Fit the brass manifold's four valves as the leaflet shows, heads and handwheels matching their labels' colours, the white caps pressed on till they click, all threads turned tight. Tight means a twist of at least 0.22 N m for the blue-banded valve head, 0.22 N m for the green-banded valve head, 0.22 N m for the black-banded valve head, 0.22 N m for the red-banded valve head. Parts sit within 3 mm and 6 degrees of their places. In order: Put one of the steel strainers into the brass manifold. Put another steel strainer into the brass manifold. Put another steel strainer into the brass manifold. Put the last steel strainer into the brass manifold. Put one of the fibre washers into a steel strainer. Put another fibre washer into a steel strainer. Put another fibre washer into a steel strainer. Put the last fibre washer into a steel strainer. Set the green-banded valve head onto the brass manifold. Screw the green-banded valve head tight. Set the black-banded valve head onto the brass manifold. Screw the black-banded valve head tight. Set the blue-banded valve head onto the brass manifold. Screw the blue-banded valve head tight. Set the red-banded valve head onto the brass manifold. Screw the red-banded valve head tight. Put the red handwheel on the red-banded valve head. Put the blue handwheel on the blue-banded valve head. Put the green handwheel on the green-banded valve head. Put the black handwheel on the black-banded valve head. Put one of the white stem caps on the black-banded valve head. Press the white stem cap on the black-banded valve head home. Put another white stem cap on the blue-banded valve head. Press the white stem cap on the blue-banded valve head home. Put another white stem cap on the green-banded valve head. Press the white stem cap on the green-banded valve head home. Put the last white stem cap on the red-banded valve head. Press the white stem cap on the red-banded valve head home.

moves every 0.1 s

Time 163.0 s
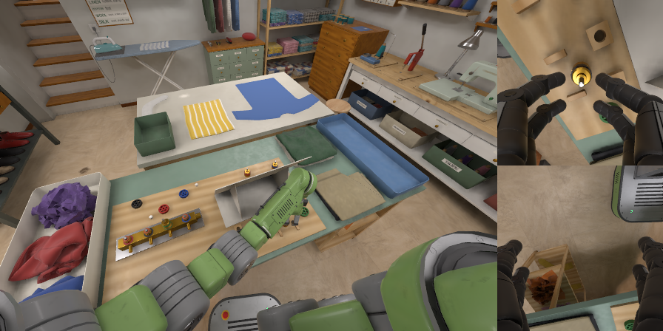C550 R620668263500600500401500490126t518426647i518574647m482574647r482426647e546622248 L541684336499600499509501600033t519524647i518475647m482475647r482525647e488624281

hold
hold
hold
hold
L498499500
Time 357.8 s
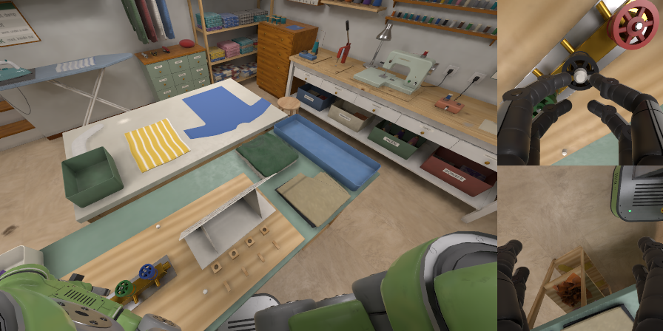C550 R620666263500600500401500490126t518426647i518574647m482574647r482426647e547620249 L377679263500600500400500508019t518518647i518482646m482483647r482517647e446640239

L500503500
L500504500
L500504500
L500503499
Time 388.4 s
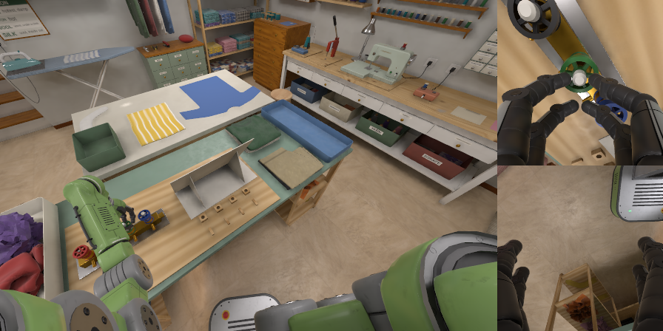C550 R620666263500600500401500490126t518426647i518574647m482574647r482426647e547620248 L374681325500600500496500600019t518517646i518482646m482491646r482510646e423631268

Li500502500m500493500r500506500
L501499499m500494501r500505501
L501496499t500501500r500503501
L501494499
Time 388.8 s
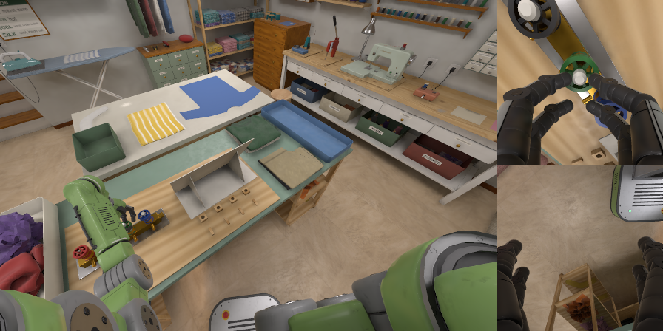C550 R620666263500600500401500490126t518426647i518574647m482574647r482426647e547620248 L374680325500600500496500600017t518516646i518483646m482484647r482516646e423631268

Lm500499500r500501500
L500498499
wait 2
Lt500498500i500502500m500503500r500498500
Lt500496500i500504500m500505500r500495500
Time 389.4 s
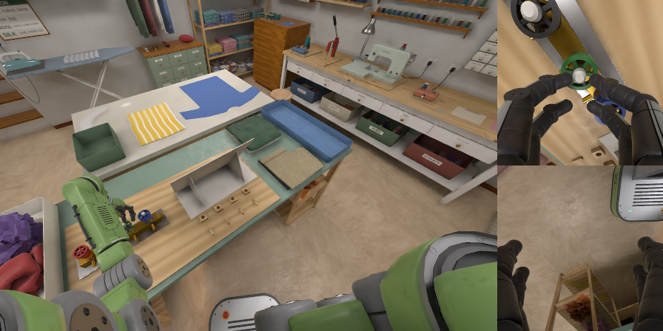C550 R620666263500600500401500490126t518426647i518574647m482574647r482426647e547620248 L374679325500600500496500600017t518517646i518484646m482484647r482516646e423631268

Lt500496500i500504500m500505500
Lt500496500i500504500r500496500
Lt500496498i500507497m500507497r500494497
Lt500496498i500508497m500507497r500493497
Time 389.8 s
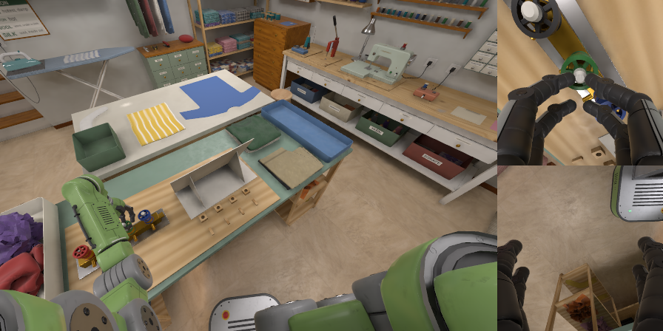C550 R620666263500600500401500490126t518426647i518574647m482574647r482426647e547620249 L374679325500600500496500600009t518512646i518487646m482489646r482511646e423631268

Lt500495498i500509497m500508497r500493497
Li500507498
L500501499
L500504499
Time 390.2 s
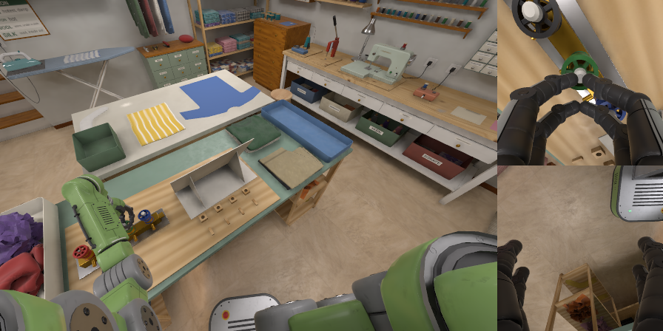C550 R620666263500600500401500490126t518426647i518574647m482574647r482426647e547620249 L374679325499600500496500600004t518509645i518490646m482494644r482507644e423631268

L500507499
L501510499500500499500
L501512499t500498500
hold
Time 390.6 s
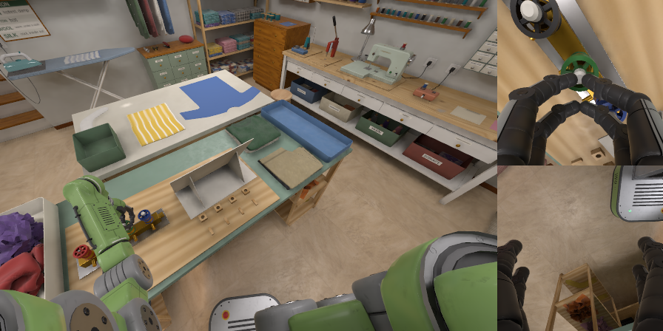C550 R620666263500600500401500490126t518426647i518574647m482574647r482426647e546620249 L373680326499600501496499600004t518509644i518489645m482494644r482507644e422632268

hold
L500504499
L500498499
L500498500
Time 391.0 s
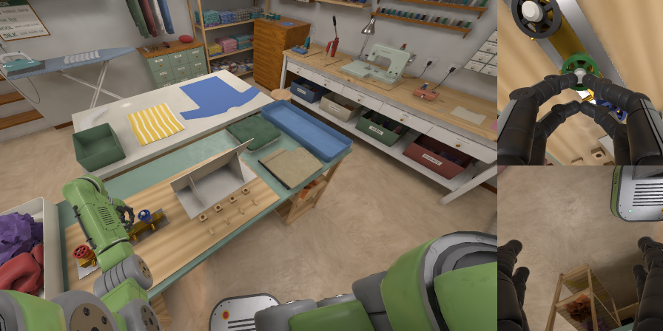C550 R620666263500600500401500490126t518426647i518574647m482574647r482426647e547620249 L374679325499600500496500600004t518509645i518490646m482494644r482507644e423631268

Lt500497499i500507498r500496499
L501499499m500504499
Li500508497
Lt500498499i500506498m500503499r500497499
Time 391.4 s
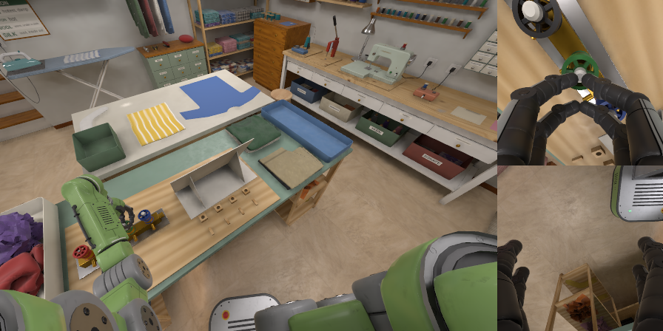C550 R620666263500600500401500490126t518426647i518574647m482574647r482426647e547620249 L374679325500600500496500600003t518509645i518490646m482494645r482507645e423631268

Lt500499500i500501500m500501500r500499500
Lt500501500i500499500m500499500r500501500
Lt500502500i500498500m500498500r500501500
Lt500503500i500497500r500502500
Lt500503500i500497500m500497500r500503500
L500499499t500504500i500495500m500496500r500504500
hold
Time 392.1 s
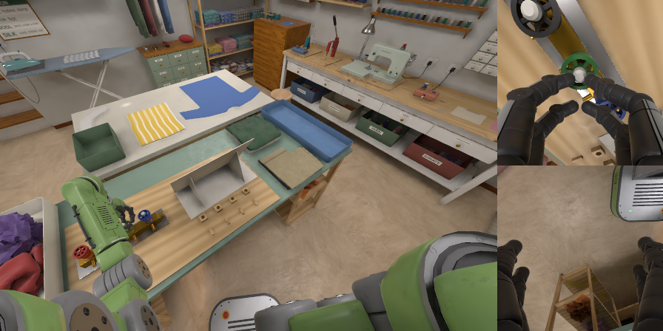C550 R620666263500600500401500490126t518426647i518574647m482574647r482426647e547620248 L374679325500600500496500600011t518512645i518486646m482490645r482510645e423631268

Lt500503500m500495500r500504500
Lt500503501m500495501r500504501
Lm500495501r500504501
L500501499t500502501r500503501
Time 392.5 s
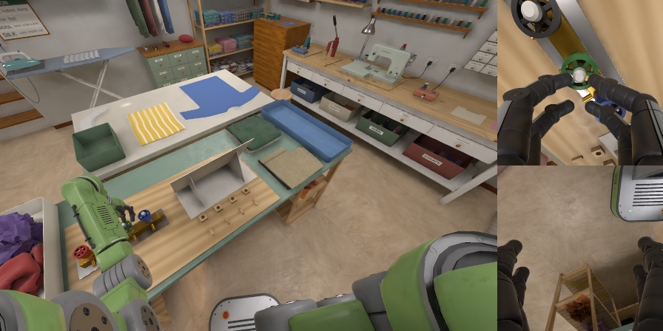C550 R620666263500600500401500490126t518426647i518574647m482574647r482426647e547620248 L374679325500600500496500600017t518516646i518483646m482485646r482515646e423631268

L500504499i500499501m500498501r500503501
L501504499r500502501
L501503499
hold
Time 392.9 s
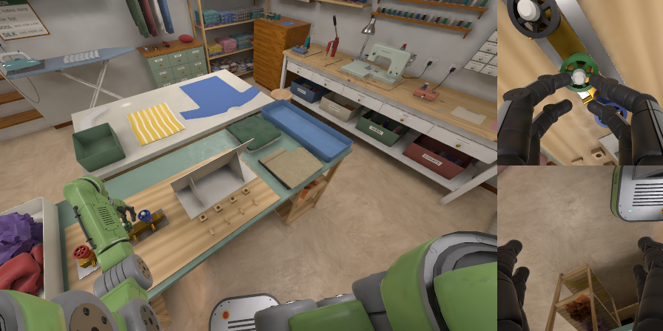C550 R620666263500600500401500490126t518426647i518574647m482574647r482426647e547620248 L374681325500600500496500600019t518517646i518482647m482483647r482517647e423631268

hold
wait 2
L500500499t500498500i500504500m500503500r500497500
Lt500496500i500506500m500505500r500495500
Lt500496500r500495500
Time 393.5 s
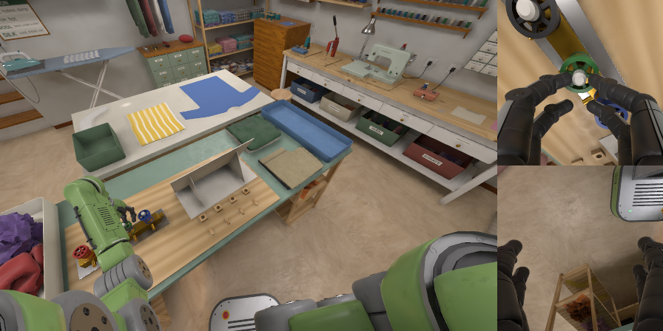C550 R620666263500600500401500490126t518426647i518574647m482574647r482426647e547620249 L374681325500600500496500600015t518515646i518484647m482485647r482515647e423632268

Lt500499500i500504498m500503499r500497499
Lt500497498i500509496m500506497r500494497
Lt500493497i500513494m500510495r500490495
Lt500493497m500509496
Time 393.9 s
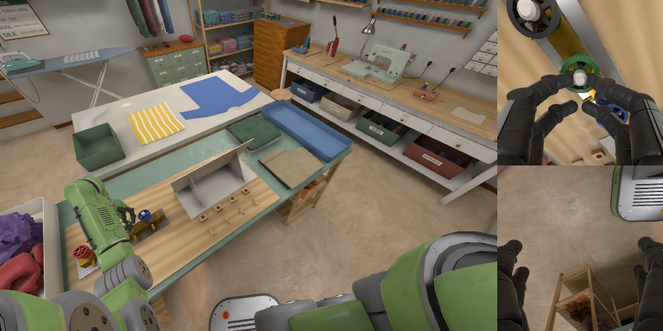C550 R620666263500600500401500490126t518426647i518574647m482574647r482426647e547620249 L374681325500600500496500600012t518514646i518486646m482492644r482508644e423632268

Lt500492497i500514495m500507497r500493497
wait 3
L500497499
L500496499
hold
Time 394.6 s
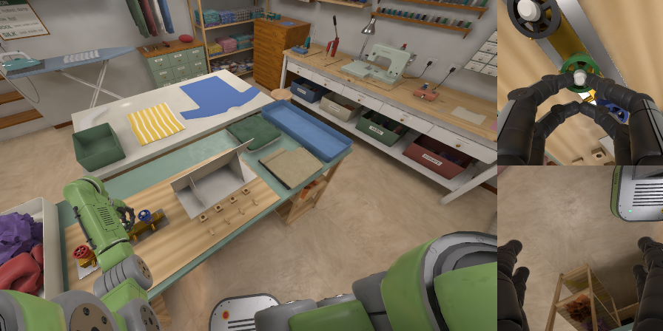C550 R621666263500600500401500490126t518426647i518574647m482574647r482426647e547620248 L374681325500600500496500600011t518513646i518486647m482494643r482506643e423631267

hold
L500490498t500494498i500511496m500504499r500496499
L499484494t500498500i500504499m500501500r500499500
L496488480500502500500t500502500i500498500m500499500r500501500
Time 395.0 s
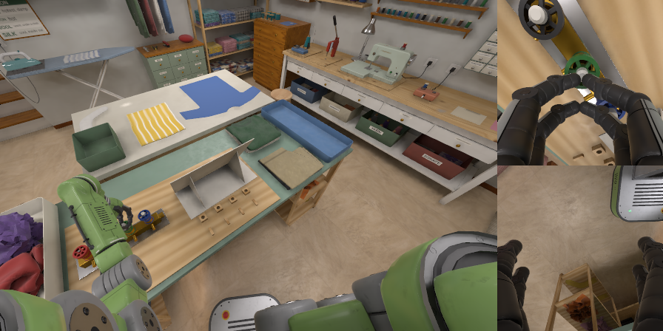C550 R620666263500600500401500490126t518426647i518574647m482574647r482426647e547620248 L373677323500600500496500600002t518510645i518492645m482493644r482507644e423630267

L493498465500504500500t500509501i500488502m500493501r500507501
L491506455500505500500t500509501i500489501m500489502r500511502
L492512450500505500500m500489502r500511502
L495515449499506500500m500492502
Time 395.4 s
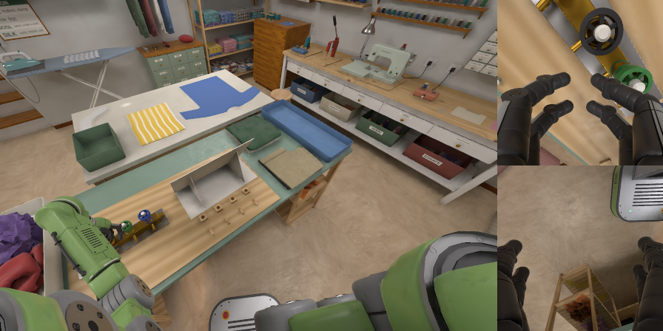C550 R621666263500600500401500490126t518426647i518574647m482574647r482426647e547620249 L370680304500600501504499600023t518519646i518481646m482483645r482517646e427633257

L498516449499506500500r500504501
L502517450499506500500t500501500
L506517451499506500500
L511517452499506500500m500499500
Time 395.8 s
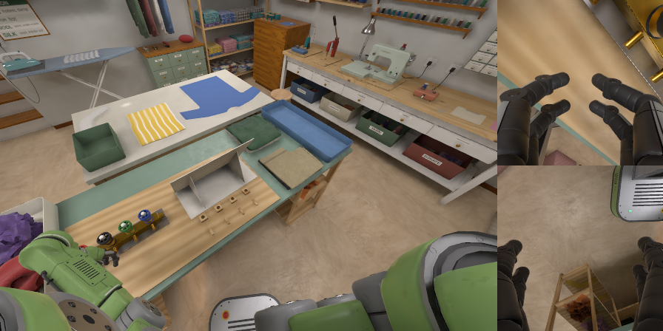C550 R620666263500600500401500490126t518426647i518574647m482574647r482426647e547620249 L371687282500600501513499599025t518520646i518480646m482480646r482520646e436637246

L515518452499506500500r500501500
L520517455499505500500
L523516460499505500500
L521512469499504500500
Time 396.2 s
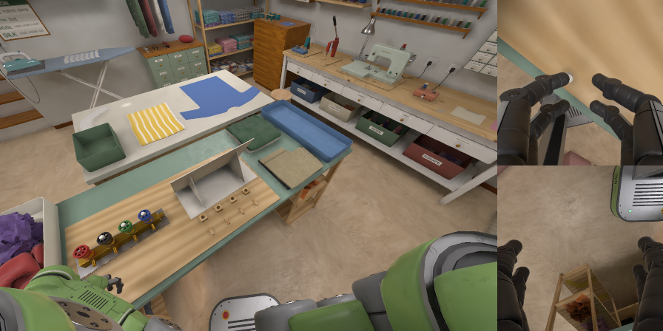C550 R620666263500600500401500490126t518426647i518574647m482574647r482426647e547620249 L380694264500600501521499598025t518520646i518480646m482480646r482520646e450639238

L517509479
L510505489
L503502497500500500500
hold
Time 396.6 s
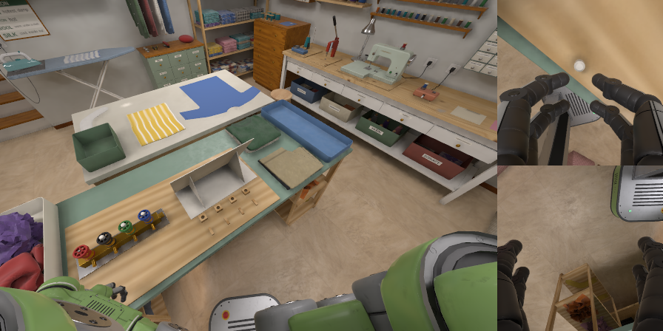C550 R620666263500600500401500490126t518426647i518574647m482574647r482426647e546620249 L383696260500600501522499598025t518520646i518480646m482480646r482520646e456639236

L499500500
hold
hold
L499507499
L499516499
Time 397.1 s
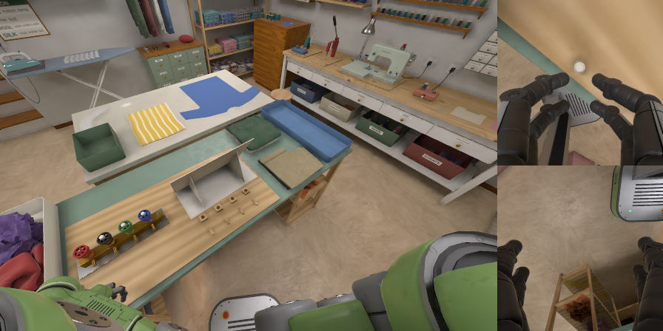C550 R620666263500600500401500490126t518426647i518574647m482574647r482426647e547620249 L383697260500600500522500598025t518520646i518480646m482480646r482520646e456639236

L499519500
L499517500
L500514500
L500511499
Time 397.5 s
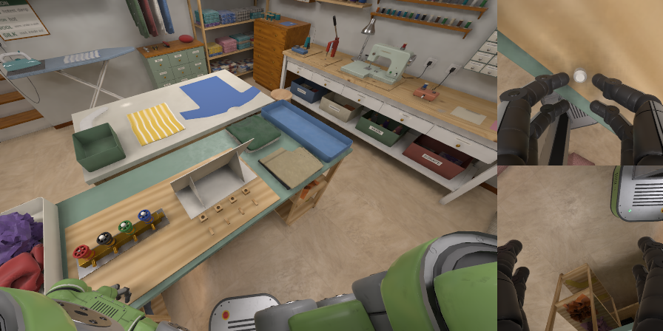C550 R620666263500600500401500490126t518426647i518574647m482574647r482426647e547620249 L383705260500600500522500598025t518520646i518480646m482480646r482520646e456641236

L500506500
hold
hold
hold
Lt500496500i500505500m500505500r500496500
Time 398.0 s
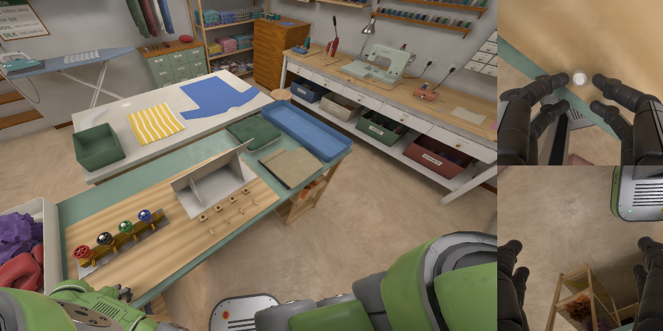C550 R620666263500600500401500490126t518426647i518574647m482574647r482426647e547620249 L383707260500600500522500598024t518520646i518480646m482480646r482520646e456641236

hold
Lt500496500r500496500
Lt500496500i500505500m500505500r500496500
Lt500496500i500505500m500505500r500496500
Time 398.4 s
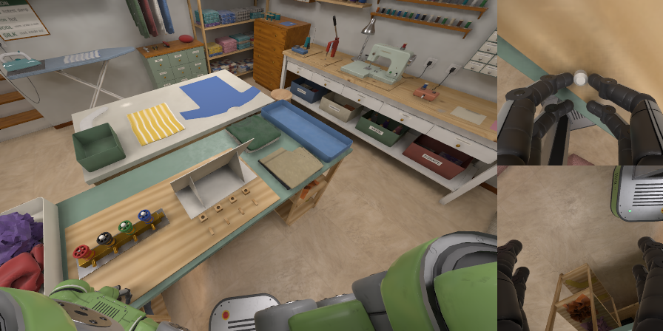C550 R620666263500600500401500490126t518426647i518574647m482574647r482426647e547620249 L383707260500600500522500598014t518515646i518485647m482486647r482515646e456641236

Lt500496500i500505500m500505500r500496500
Lt500501500i500499500m500505500r500496500
Lm500505500r500496500
Lm500505500r500496500
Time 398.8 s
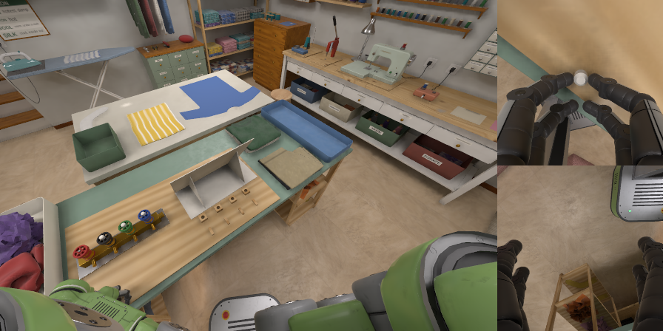C550 R620666263500600500401500490126t518426647i518574647m482574647r482426647e547620249 L383707260500600500522500598015t518516647i518485647m482492647r482511646e456641236

Lm500505500r500496500
Lr500496500
Lr500495500
Lt500498500i500503499m500503499r500498499
Lt500494498i500509497m500508496r500493496
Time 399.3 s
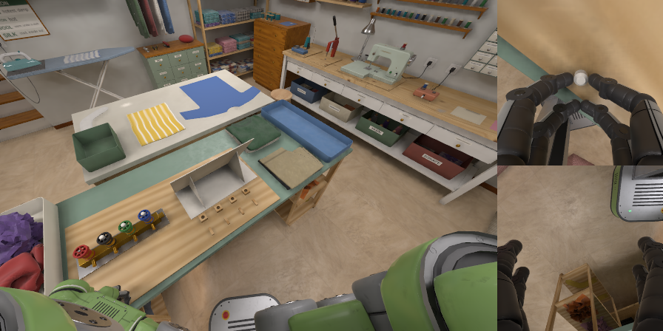C550 R620666263500600500401500490126t518426647i518574647m482574647r482426647e547620249 L383706260500600500522500598015t518516647i518485647m482494647r482508647e456641236

Lt500491497i500513495m500513494r500489494
Li500511496
Lr500490496
Lm500511495
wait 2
L500494500
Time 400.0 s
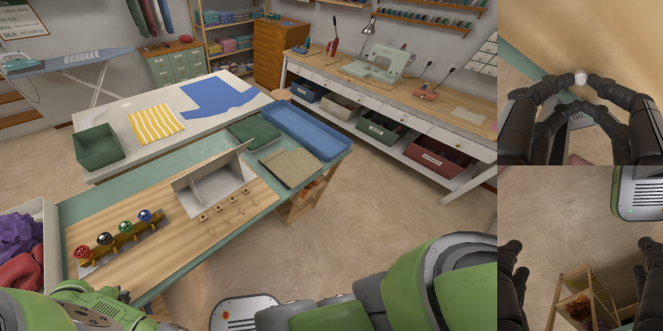C550 R620666263500600500401500490126t518426647i518574647m482574647r482426647e547620249 L383706260500600500522500598011t518514646i518487646m482496646r482507646e456641236

L498487501
L493481506
L487478513
L477475523
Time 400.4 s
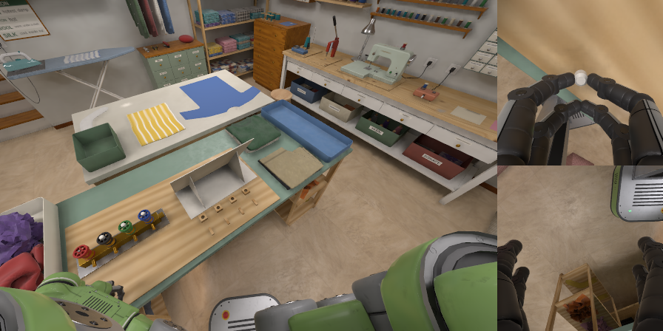C550 R620666263500600500401500490126t518426647i518574647m482574647r482426647e546620249 L379698264500600500522500598011t518514646i518487646m482496646r482507646e452640237

L470474531
L466474535
L464475536
L464476536500500500500
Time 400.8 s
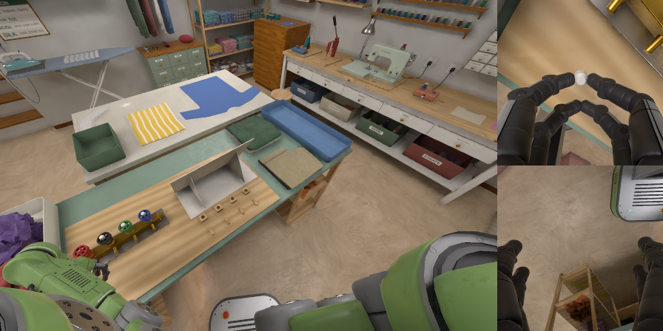C550 R620666263500600500401500490126t518426647i518574647m482574647r482426647e547620249 L364687279500600500522500598011t518514646i518487646m482496646r482507646e435637245

L465477535
L466477535
L467477534
L474481528
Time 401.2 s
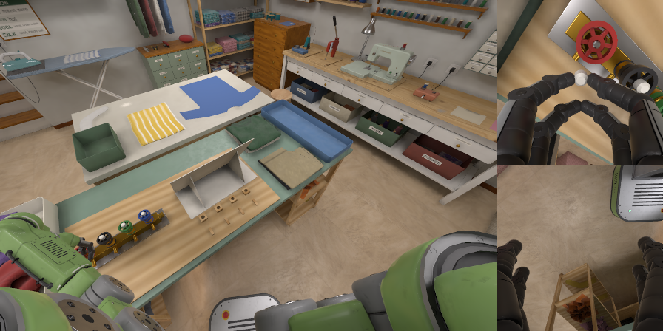C550 R621666263500600500401500490126t518426647i518574647m482574647r482426647e547620249 L349677294501600499522500598011t518514646i518487646m482496646r482507646e416629256

L481487519
L491493509
hold
hold
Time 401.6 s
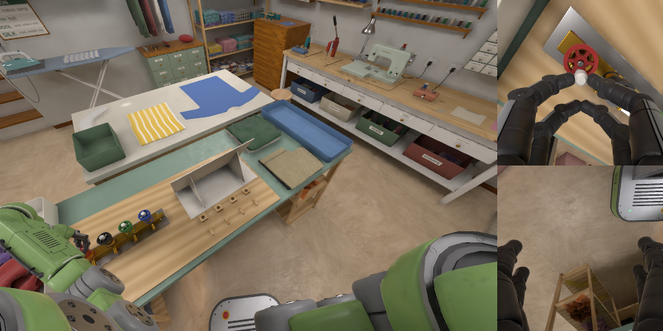C550 R621666263500600500401500490126t518426647i518574647m482574647r482426647e547620248 L345675298500600500522500598011t518514646i518487646m482496646r482507646e411625260

hold
hold
L500500499
L498501500t500489496i500516494m500516492r500485493
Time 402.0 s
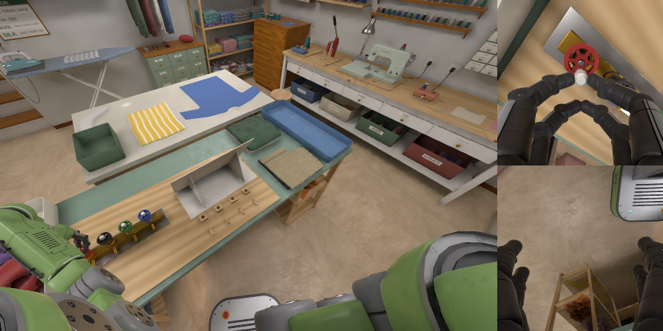C550 R621666263500600500401500490126t518426647i518574647m482574647r482426647e547620249 L345675298500600500522500598011t518514646i518487646m482496646r482507646e411626260

L494504501t500487495i500519492m500519490r500481491
L493506501t500487494r500481490
L496507501t500486494i500519491m500519489
L499508500
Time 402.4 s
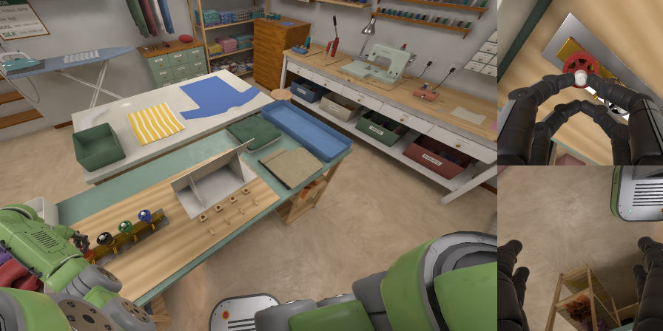C550 R621666263500600500401500490126t518426647i518574647m482574647r482426647e547620249 L343678299500600500522500598010t518513646i518487646m482496646r482507646e409625261

L501508499
L501505499
hold
hold
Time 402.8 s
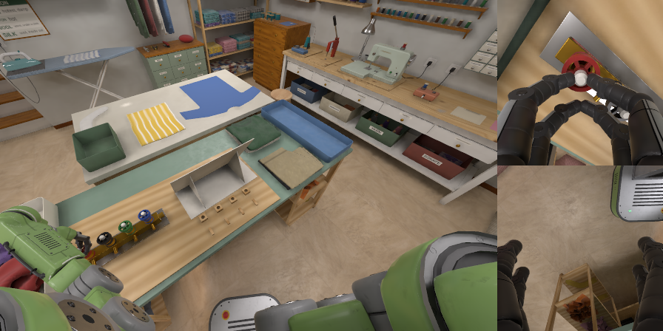C550 R621666263500600500401500490126t518426647i518574647m482574647r482426647e547620249 L343680299500600500522500598010t518513646i518487646m482496646r482507646e409626261

hold
Lt500493497i500511496m500511495r500489495
L501500499t500499500i500501500m500501500r500499500
Lt500501500i500499500m500499500r500501500
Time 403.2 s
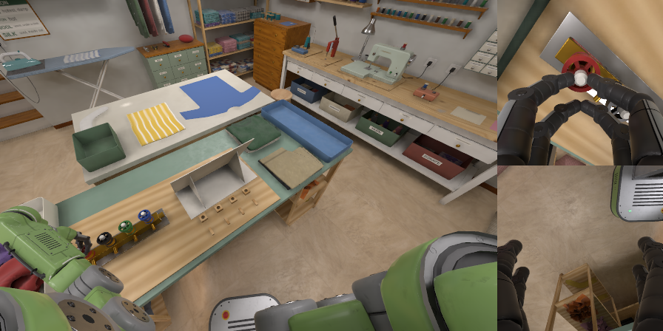C550 R621666263500600500401500490126t518426647i518574647m482574647r482426647e547620249 L343681299500600500522500598013t518514647i518486647m482495647r482508646e409626261

Lt500501500i500499500m500499500r500501500
Lt500502499i500499499m500498499r500502499
Lt500502499i500498499m500498499r500502499
Lt500504500i500497500m500497500r500503500
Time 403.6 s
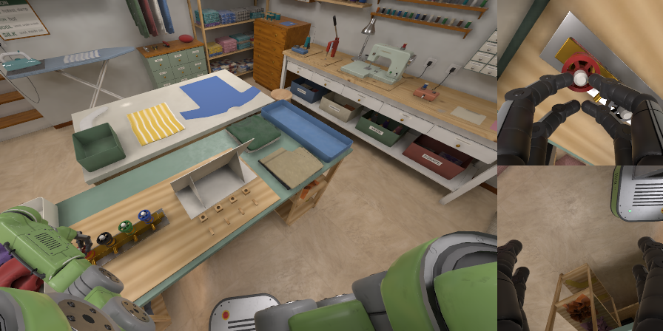C550 R621666263500600500401500490126t518426647i518574647m482574647r482426647e547620249 L343681299500600500522500598017t518517646i518484646m482493646r482510646e409627261

Lt500502500m500496500r500504500
L501498499t500500501i500499500m500491500r500506500
L501496499t500498500m500492500r500505500
L500495499i500501500
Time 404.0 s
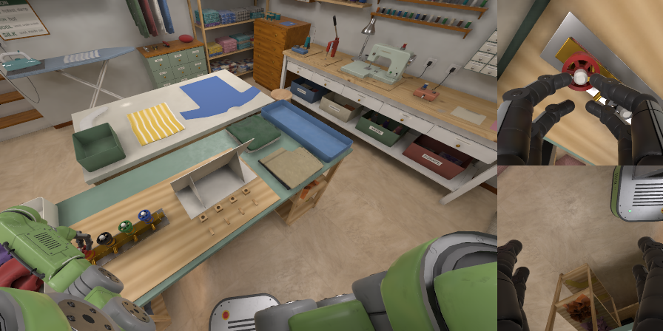C550 R621666263500600500401500490126t518426647i518574647m482574647r482426647e547620249 L343680299500600500522500598019t518517646i518483646m482485646r482515646e409626261

Lr500502501
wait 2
Lt500496500i500504500m500504500r500496500
Lr500495500
Lt500496500i500505500m500504500r500495500
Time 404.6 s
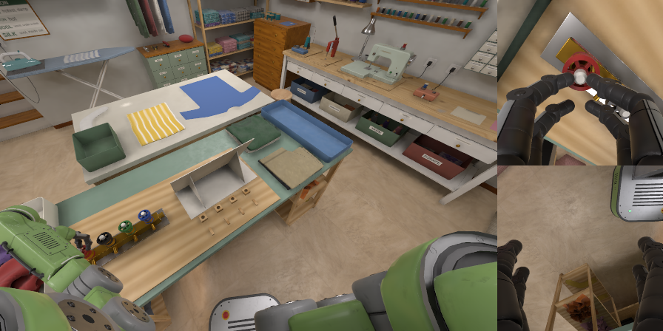C550 R621666263500600500401500490126t518426647i518574647m482574647r482426647e547620249 L343679299500600500522500598012t518514646i518486647m482487646r482514647e409626261

Lt500497499i500505498m500505498r500495498
Lt500495498i500508497m500507497r500492497
Lt500494498i500509497m500507498r500492497
Li500506498r500495498
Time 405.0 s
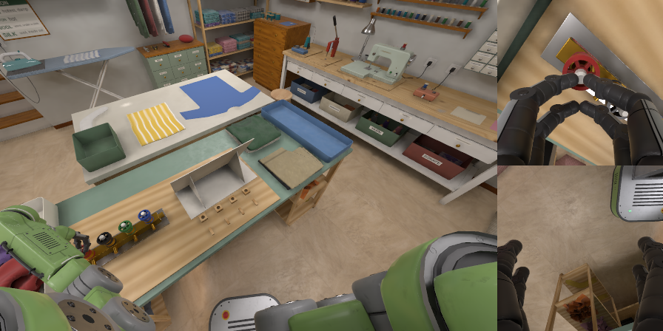C550 R621666263500600500401500490126t518426647i518574647m482574647r482426647e547620249 L343679299500600500522500598004t518510645i518491645m482493644r482506644e409626261

Lm500503499
L501502500i500505499m500503499r500497499
L501506500t500497499
L501509499m500503499
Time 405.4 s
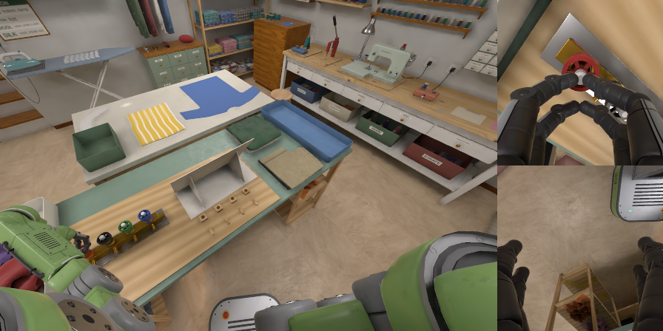C550 R620666263500600500401500490126t518426647i518574647m482574647r482426647e547620249 L342680299499600500522500598004t518510645i518490645m482493644r482506644e409626261

L502511499i500506498
L501512499
L501512499
L501509499
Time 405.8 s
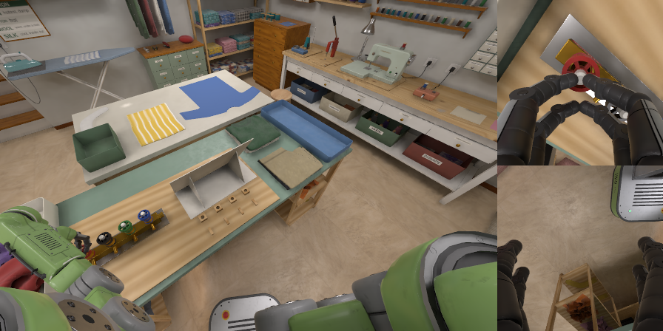C550 R620666263500600500401500490126t518426647i518574647m482574647r482426647e546620249 L341680299498600501522500598004t518510645i518490645m482493644r482506644e408627261

L501502499
L501498499
L501498499
L501499499
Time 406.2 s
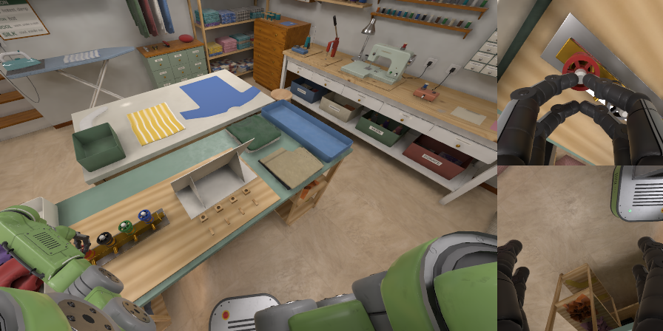C550 R621666263500600500401500490126t518426647i518574647m482574647r482426647e547620249 L343679299500600500522500598004t518510645i518490645m482493644r482506644e410626261

Lt500496499
hold
Lt500498499i500503498m500502499r500498499
Lt500500499i500501500m500501500r500499500
Lt500501500i500499500m500499500r500501500
Lt500502500i500498500m500498500r500502500
Lt500503500i500497500m500497500r500503500
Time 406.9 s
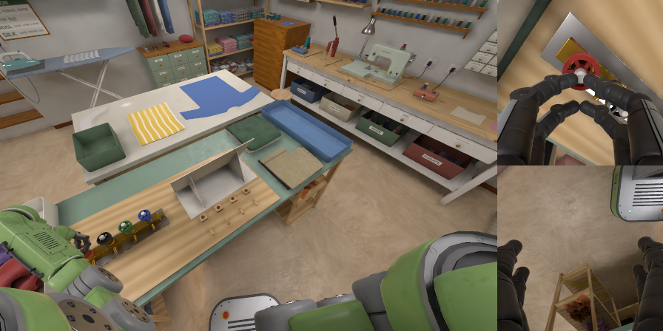C550 R621666263500600500401500490126t518426647i518574647m482574647r482426647e547620249 L343679299500600500522500598006t518511645i518489645m482492645r482508645e409626261

Lt500503500i500497500m500497500r500503500
Lt500504500i500496500m500496500r500503500
Lt500502500r500503500
Lt500502501i500497501m500495501r500505501
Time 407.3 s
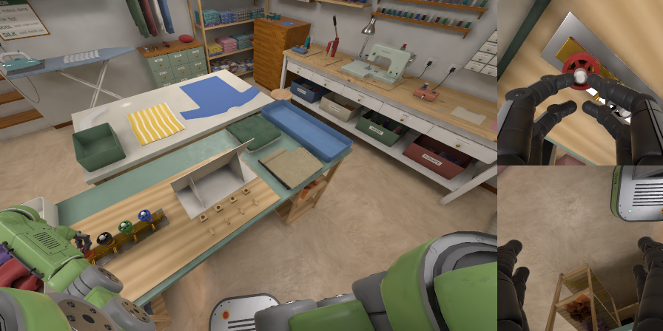C550 R621666263500600500401500490126t518426647i518574647m482574647r482426647e547620249 L343679299500600500522500598014t518515645i518486645m482488645r482511645e409626261

Lt500502501m500495502r500505502
Li500498501r500505502
L501502499r500503501
L501504499m500498500
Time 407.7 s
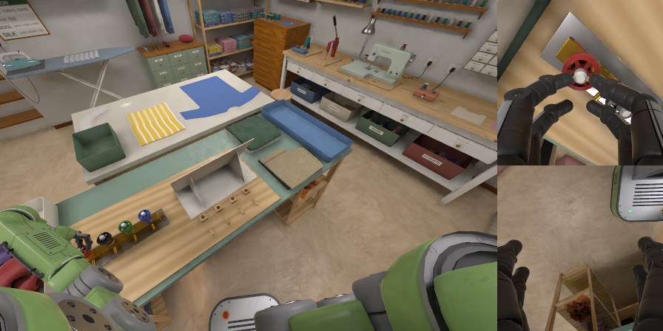C550 R621666263500600500401500490126t518426647i518574647m482574647r482426647e547620249 L343680299500600500522500598017t518517646i518483646m482484646r482516646e409626261

L501504499m500499500r500501500
L500502500
hold
hold
